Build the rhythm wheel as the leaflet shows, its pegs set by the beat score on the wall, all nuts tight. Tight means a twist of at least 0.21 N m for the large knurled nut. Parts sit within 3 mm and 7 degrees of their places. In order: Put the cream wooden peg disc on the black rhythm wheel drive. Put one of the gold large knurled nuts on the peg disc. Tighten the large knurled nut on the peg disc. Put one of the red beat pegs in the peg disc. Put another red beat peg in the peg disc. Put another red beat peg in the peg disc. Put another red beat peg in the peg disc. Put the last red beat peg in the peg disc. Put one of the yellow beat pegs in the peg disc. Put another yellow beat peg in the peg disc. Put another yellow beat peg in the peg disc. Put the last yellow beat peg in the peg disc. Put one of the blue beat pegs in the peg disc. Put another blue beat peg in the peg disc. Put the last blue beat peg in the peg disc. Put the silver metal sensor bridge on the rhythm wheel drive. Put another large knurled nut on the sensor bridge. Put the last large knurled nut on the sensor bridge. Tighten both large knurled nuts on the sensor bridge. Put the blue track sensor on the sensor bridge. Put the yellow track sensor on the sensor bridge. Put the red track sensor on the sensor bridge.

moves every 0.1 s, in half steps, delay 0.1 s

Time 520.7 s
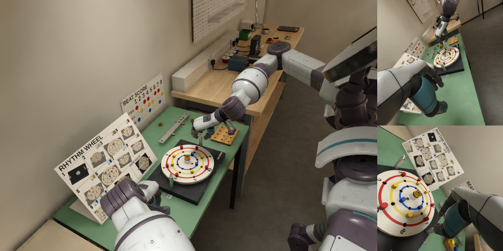C536 R511696491493594534401488511012t522535653i523581655m509555593e613623555 L464680371500600500494500400042t522473653i534411654m509411654e525627255

R579492577501528497500e588494523
R579496577501528497500e589496519
R578502575502528499500e586502513
R577508578502528499500e590502511
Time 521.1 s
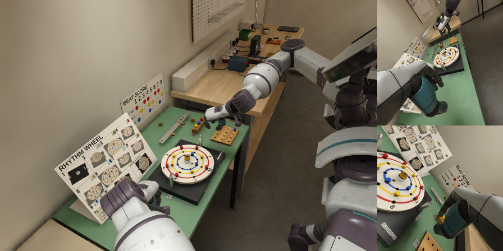C536 R528694507500594534405489530012t522535653i523581655m509555593e631622560 L464680371500600500494500400042t522473653i534411654m509411654e525627255

R577514578502528499500
R576520576499528498500
R575526574499526498500
R573536573502526499500e579510496
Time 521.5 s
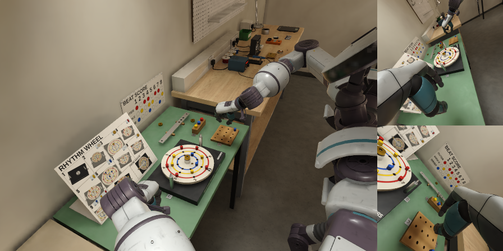C536 R544697522507594533413489548012t522535653i523581655m509555593e650623561 L464680371500600500494500400042t522473653i534411654m509411654e525627255

R569546568502528499500e566510496
R562556563502526499500e551516493
R553568551502522499500e537518495
R538574538500518500500
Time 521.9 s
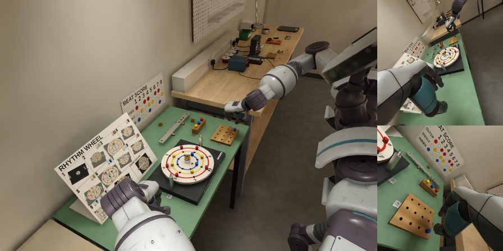C536 R558707536513594532423489563012t522535653i523581655m509555593e665626560 L464680371500600500494500400042t522473653i534411654m509411654e525627255

R523572523500512500500
R508560509
R501546502
R500528500
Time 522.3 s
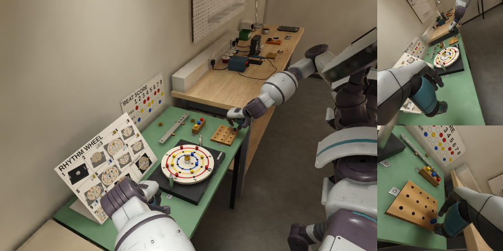C536 R562721540515594531427489568012t522535653i523581655m509555593e667630560 L464680371500600500494500400042t522473653i534411654m509411654e525627255

R500514500
hold
R500502500
hold
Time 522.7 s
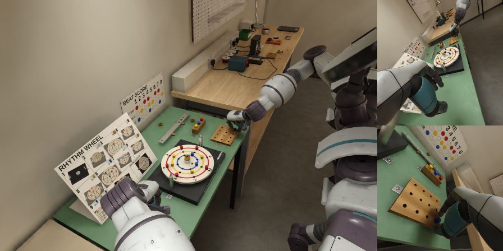C536 R562724540515594531427489568012t522535653i523581655m509555593e666632560 L464680371500600500494500400042t522473653i534411654m509411654e525627255

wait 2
R499498498t500504500i501495500
Rt500506500i501493500
Ri501493500
R499500498t500505500i501493500
Rt500505500i501494500
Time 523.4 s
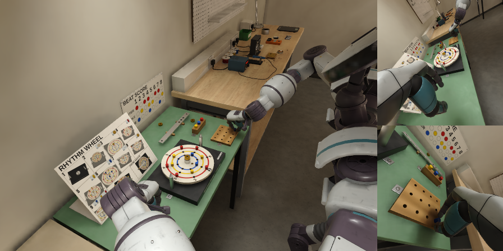C536 R562723540515594531427489568004t522540654i524575655m509555593e666632560 L464680371500600500494500400042t522473653i534411654m509411654e525627255

Rt500501499i500498499
Rt500504498i500495498m500500499
Rt500508497i501492497m500499496
R500496500t501510497i502490497
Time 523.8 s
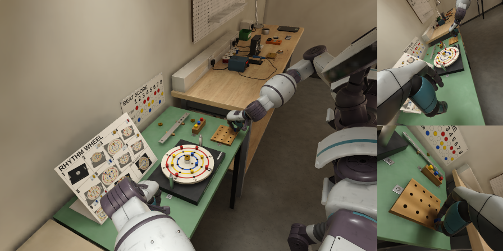C536 R562723540515594531427489568002t522541653i524572655m509555592e665632560 L464680371500600500494500400042t522473653i534411654m509411654e525627255

R500488500m500500496
R500472500m500500496
R499458498m500500496e506482499
R491442489m500500496e496476502
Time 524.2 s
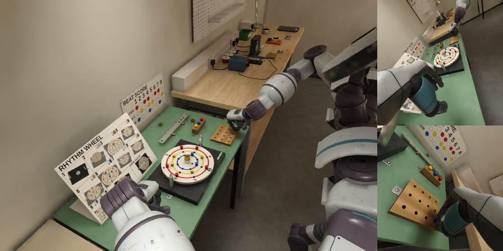C536 R562721540515594531427489568000t521542653i525572655m509554587e666631560 L464680371500600500494500400042t522473653i534411654m509411654e525627255

R478432479
R461428465m500500496
R446432451
R433440440m500500496
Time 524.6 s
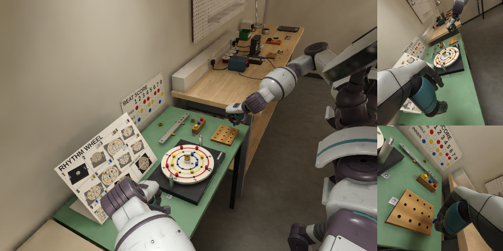C536 R558708536515594531427489568000t521542653i525572655m509554583e663627560 L464680371500600500494500400042t522473653i534411654m509411654e525627255

R425450432e378486500
R422460429m500501498e369480495
R418466426
R418474426
